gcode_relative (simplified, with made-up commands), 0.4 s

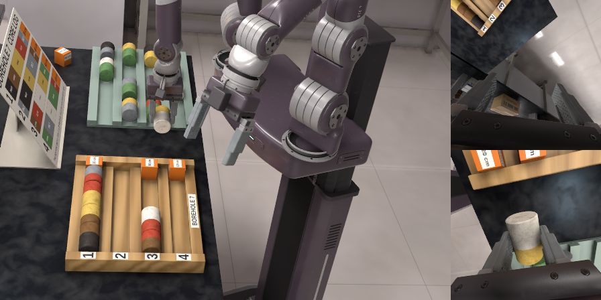R 229 -261 968, -1 -2 -100, 94 -34 -1, 47. L 379 297 1295, 37 13 -92, -32 95 0, 94. Base. Camera 922 1259 2080, -42 -70 -58, -89 43 13

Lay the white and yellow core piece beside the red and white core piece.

T1 G91 G1 X51.1 Y105.2 Z-0.4 A0.3 B0.0 C0.0 S32.6
T2 G91 G1 X-0.1 Y0.7 Z-0.1
